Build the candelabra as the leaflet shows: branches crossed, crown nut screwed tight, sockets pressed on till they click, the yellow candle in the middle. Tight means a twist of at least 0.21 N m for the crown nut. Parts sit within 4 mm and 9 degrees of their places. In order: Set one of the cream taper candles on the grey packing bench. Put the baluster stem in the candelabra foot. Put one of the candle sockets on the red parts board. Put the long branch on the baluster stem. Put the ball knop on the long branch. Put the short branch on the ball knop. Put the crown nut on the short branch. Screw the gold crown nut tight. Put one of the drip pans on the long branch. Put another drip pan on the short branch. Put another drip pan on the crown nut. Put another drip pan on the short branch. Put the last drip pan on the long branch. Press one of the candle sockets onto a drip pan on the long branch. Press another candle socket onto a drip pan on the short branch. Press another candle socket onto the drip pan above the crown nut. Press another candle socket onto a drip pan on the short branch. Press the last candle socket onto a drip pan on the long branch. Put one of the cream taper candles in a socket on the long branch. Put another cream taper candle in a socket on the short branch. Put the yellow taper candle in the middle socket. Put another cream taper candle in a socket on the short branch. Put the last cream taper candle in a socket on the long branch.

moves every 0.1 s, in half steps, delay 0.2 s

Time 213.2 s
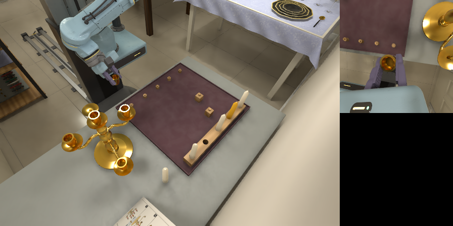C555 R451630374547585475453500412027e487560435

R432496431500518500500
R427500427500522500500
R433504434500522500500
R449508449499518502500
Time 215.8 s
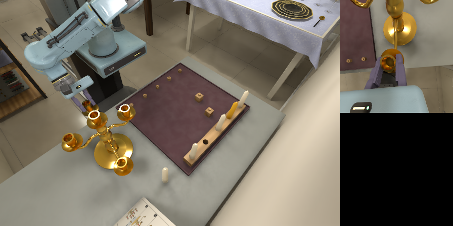C555 R431635347548577457434500425027e470565409

R500524500
hold
hold
R501508498
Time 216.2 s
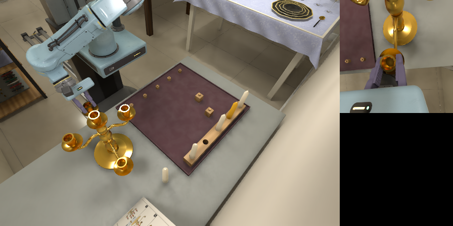C555 R431637347548576457434500425027e470565408

R501502498e508508501
R501498498
R500496500
hold
hold
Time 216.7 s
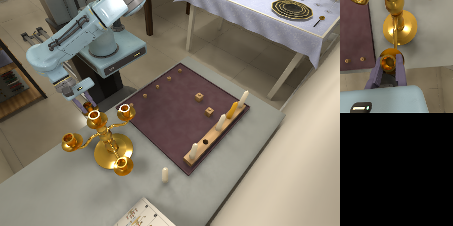C555 R431637347548577458434500425027e471566409

R498498499
R498502499
hold
R500502500500500500515
R500502500500500500513
R500502500
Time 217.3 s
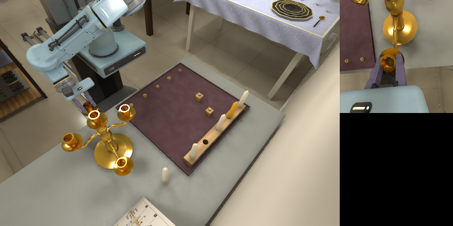C555 R431637347548577457434500425028e470566409

hold
R498498499
R490488503
R482474508
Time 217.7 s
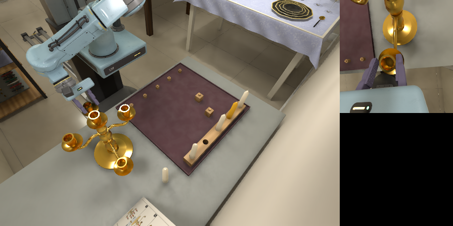C555 R431637347548577457434500425040e470566408

R476456519
R481444523500500500493
R496450516500504500500
R514464503500508500500e517488528
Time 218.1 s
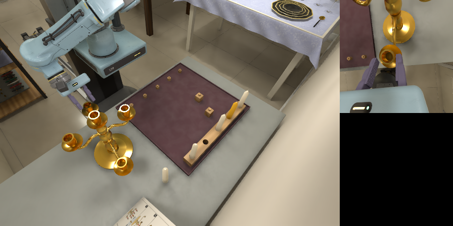C555 R427629350548577457434500425040e467559412

R534470489498514499500
R549466482496520499500
R569460477496526499500
R582456471496528499500
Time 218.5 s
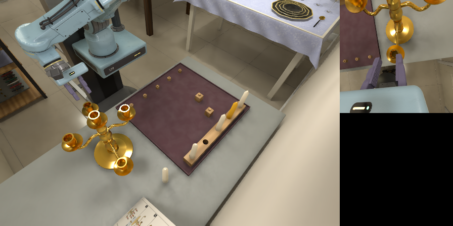C555 R431621349545576453428500431033e474557420

R589454469496528499500e563518565
R587454469494528498500e559526559
R588462465494530498500e555534553
R587470462494532498500e552542543
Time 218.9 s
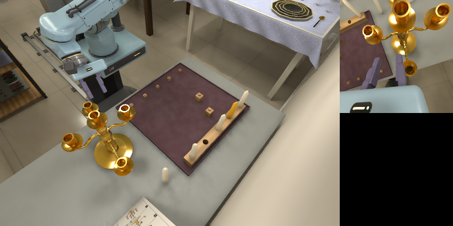C555 R449611343534574443415499448033e487560434

R584482459494534498500e548550531
R576494458494532498500e540554517
R562506459496522499500e529548502
R555516461498514499500e521544491
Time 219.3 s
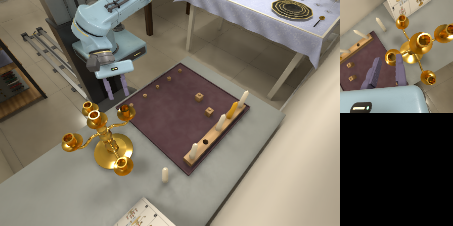C555 R468605334520572433404499471033e497571441

R556534455498508499500
R560550448498506499500
R554564443498506499500
R545574444498506499500
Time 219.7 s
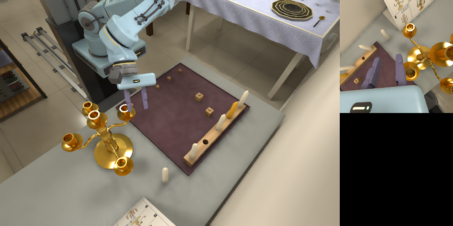C555 R481611324514571431402500481033e500581436

R538580444498506499500e504572456
R536584445500504500500e499574457
R532582448500504500500e494568459
R527574452498504499500e491564460
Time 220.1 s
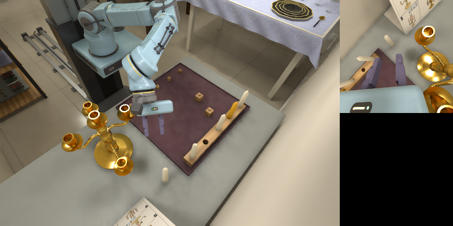C555 R491627312510570429401500486033e501596427

R520558463
R513538477500502500500
R504518489
hold
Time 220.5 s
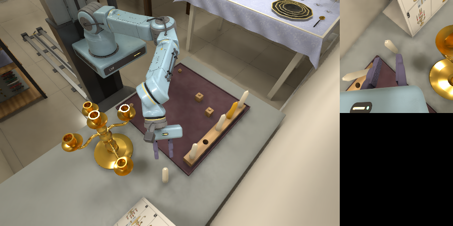C555 R497641303508570429401500488033e499607420

hold
hold
hold
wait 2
R502510488
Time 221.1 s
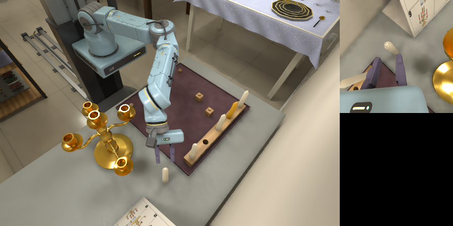C555 R497642302508570429401500489033e499607420

R505522476
R503530469
R502528471
R501524475
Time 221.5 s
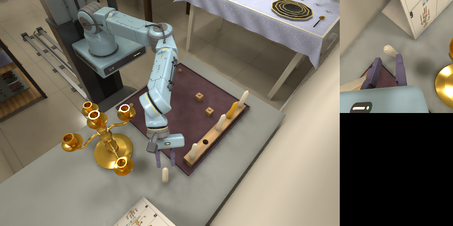C555 R498646298508570429401500489033e497610416

R503522480500500500489
R506512489
R507502498498500499467
R506498502
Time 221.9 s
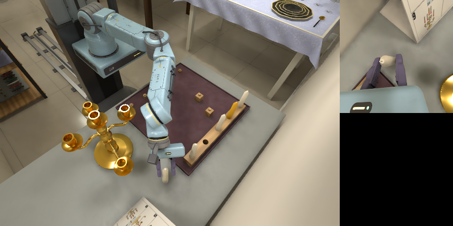C555 R499651293508570429401500489026e494614411

R504500500
hold
hold
hold
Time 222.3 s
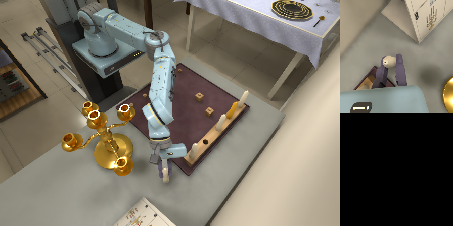C555 R500650293508569428401500489017e494614412

R500486500
R500468500
R499442502
R495424502502498501500
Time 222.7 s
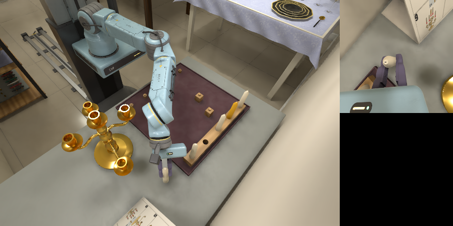C555 R500647293508569428401500489017e494612412

R476414506502494501500
R456414509500488500500e492438505
R444414513500484500500
R441416514500484500500
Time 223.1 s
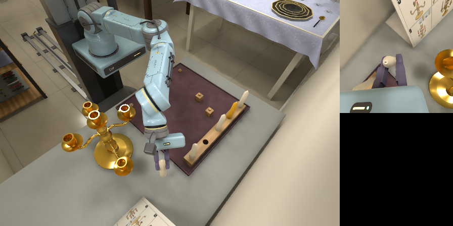C555 R495629295511569429401500484017e492599413

R439418513501486498500
R444426511501486498500
R458444510502488501500
R474464507502492501500
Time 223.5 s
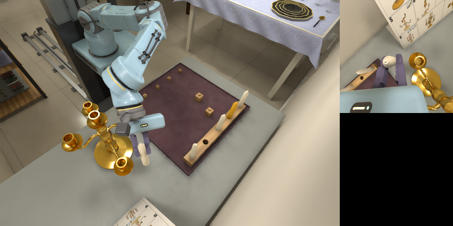C555 R482611298520569431404500473017e487583413

R489484502
hold
hold
R502498501
